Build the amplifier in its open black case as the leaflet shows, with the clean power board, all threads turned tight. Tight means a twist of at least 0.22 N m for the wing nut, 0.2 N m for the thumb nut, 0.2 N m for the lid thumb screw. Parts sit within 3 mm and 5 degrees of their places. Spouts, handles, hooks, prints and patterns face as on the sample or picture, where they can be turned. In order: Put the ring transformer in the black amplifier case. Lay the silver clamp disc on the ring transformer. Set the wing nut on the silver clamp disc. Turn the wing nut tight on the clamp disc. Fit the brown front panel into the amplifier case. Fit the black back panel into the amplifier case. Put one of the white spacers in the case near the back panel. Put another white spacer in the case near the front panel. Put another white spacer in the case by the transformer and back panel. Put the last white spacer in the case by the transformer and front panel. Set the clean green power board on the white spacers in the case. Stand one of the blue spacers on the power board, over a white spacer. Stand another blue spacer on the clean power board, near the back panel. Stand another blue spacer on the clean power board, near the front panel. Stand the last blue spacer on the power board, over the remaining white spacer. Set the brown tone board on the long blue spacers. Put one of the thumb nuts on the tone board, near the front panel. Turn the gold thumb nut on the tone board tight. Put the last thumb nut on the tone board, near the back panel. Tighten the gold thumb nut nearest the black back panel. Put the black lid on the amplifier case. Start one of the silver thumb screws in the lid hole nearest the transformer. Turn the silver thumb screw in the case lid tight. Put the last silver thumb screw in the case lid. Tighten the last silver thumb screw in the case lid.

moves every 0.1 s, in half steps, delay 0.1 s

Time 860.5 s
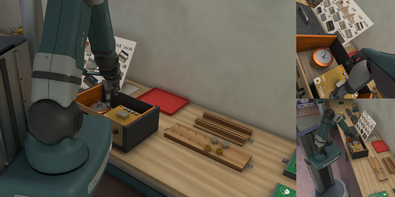C527 R472637513500600500520500598052t516499624i515588626m506544574e461512435

R600498464497516494500t500513500i500489500
R606500461497518494500t500513500i500489500
R609500461497518494500t500512500i500489500
R610500463496518493500t500510500i500494500
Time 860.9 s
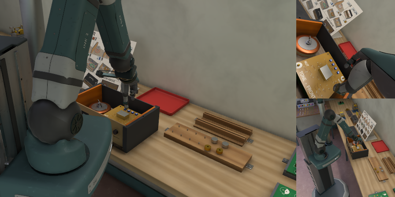C527 R493637506503600498533501595032t515514624i515577626m506544574e468512431

R610500463495518494500t500509500i500494500
R610502460495518494500t500501500i500495499m500500499
R610508460496516493500t501504499i501489498m500500497
R608518460495516494500t500501500i500497500m501500500
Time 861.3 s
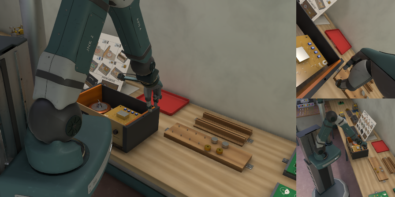C527 R515637498506600494544502590020t515522624i515569625m506544574e475513430

R606528461496516496500t500506499i500495499m500500499
R605536463496514496500t500499501i500504501m500500502
R603540464496514496500t500500501i500504500
R602540463496512496500
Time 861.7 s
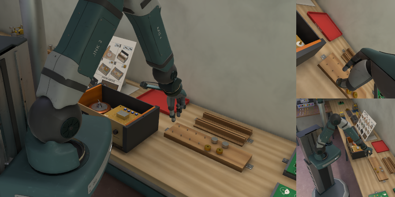C527 R537643490508599490554504584016t515524624i516566625m506543573e487519432

R602540463496512496500
R598540464496510496500t500501499
R580534469496508496500
R557522477497506497500
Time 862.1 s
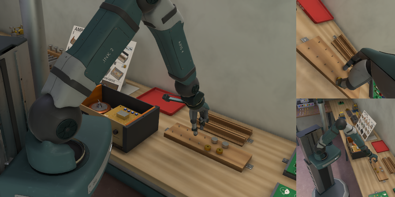C527 R557652483510599486561505579017t515524625i516570625m506543574e499527433

R532510487
R513504493
hold
hold
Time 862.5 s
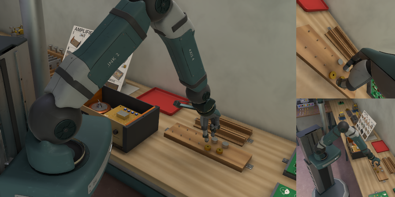C527 R563654481510598485563505578017t515525624i516570625m506543574e501529433

R499502499
R497514500
R497528503
R497540503500498500500
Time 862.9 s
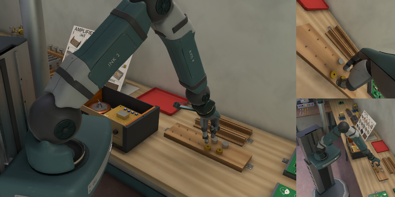C527 R562657481510598485563505578017t515525624i516570625m506543574e503530434

R497548503
R496540501
R499526501
R500512500
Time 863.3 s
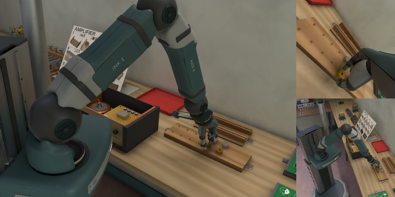C527 R562665481510598485562505578017t515525624i516570625m506543574e506535437

hold
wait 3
Rt500504500i500497500
hold
Ri500497500
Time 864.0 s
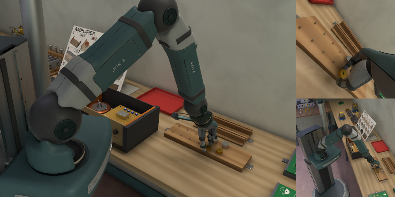C527 R562666481510598485562505578014t515527624i516568625m506543574e506536437

Rt500503500i500496500
Rt500503500
Ri500496500
Rt500501500i500499500
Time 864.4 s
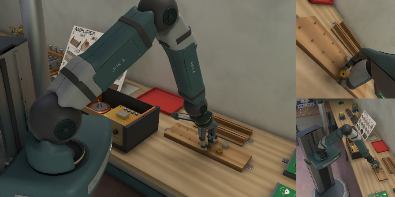C527 R562666481510598485562505578011t515529624i516566625m506543574e506536437

Rt500504499i500495499m500500498
R500496500t500505498m500500497
R500478500t500507498i500493498m500500497
R496458501m500500497
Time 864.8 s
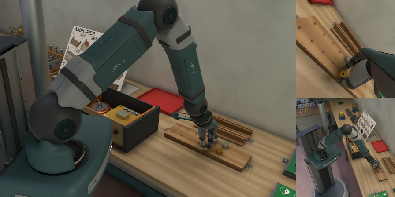C527 R562664481510598485562505578010t515530624i515565625m506544572e505535436

R473442506500496500500m500500497
R447436511500490500500t501506499m500500497
R426442520500486500500m500500497
R410452524499484501500
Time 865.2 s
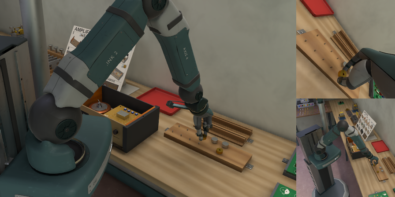C527 R552652484512598486557505582010t515530624i515564625m507544568e496525433

R404460526499482501500m500500497
R401460526499480501500
R401460526499480501500
R401462526499478501500m500501498
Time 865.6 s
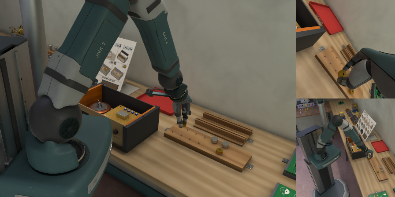C527 R532643489513598487545506589010t515530624i515564625m507544566e483516431

R400468528499478501500
R397474530499476501500
R394484530499476501500
R393496529499474501500
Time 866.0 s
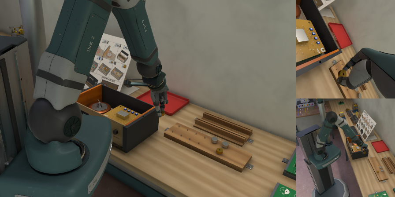C527 R512637495515598488528507596010t515530624i515564625m507545564e472511428

R391500530499474501500
R390500531499474501500
R390500531499474501500
R390502529500472500500
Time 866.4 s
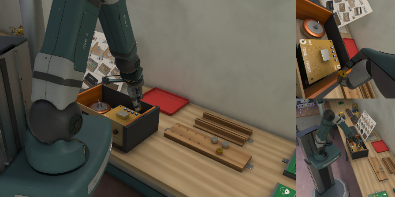C527 R490637501517598491509508599010t515530624i515564625m507545564e465510430

R390502529500472500500
R390502529499474501500
R396510529499474501500
R406520525500478500500
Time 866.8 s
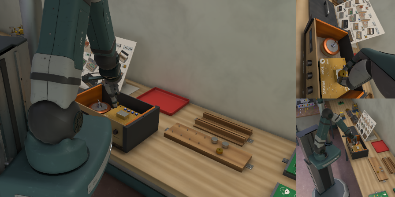C527 R469638507519598493489509599010t515530624i515564625m507545564e458511433

R437528518501486501500
R467530509
R487520504
hold
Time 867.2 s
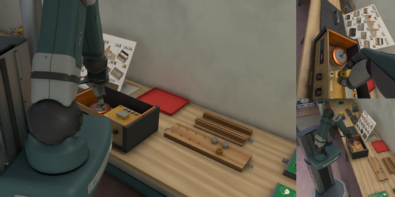C527 R460643509519598495483508598010t515530624i515564625m507545564e456514438

R497500500500500500500
hold
R499502501
R494516503500498500500
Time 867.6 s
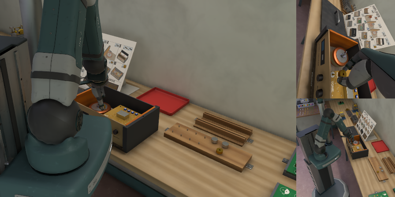C527 R460644509518598495483508598010t515530624i515564625m507545564e456514438

R491528503499496499500
R493532501
R497530500497498500500
R500524500497498500500
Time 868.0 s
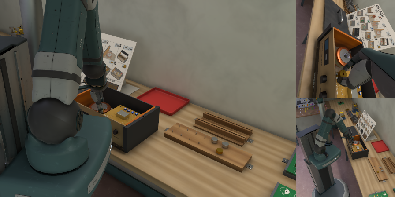C527 R459650510519598494481510598010t515530624i515564625m507545564e455517444

R500516500497498500500
R500510500497498500500
R499508499
hold
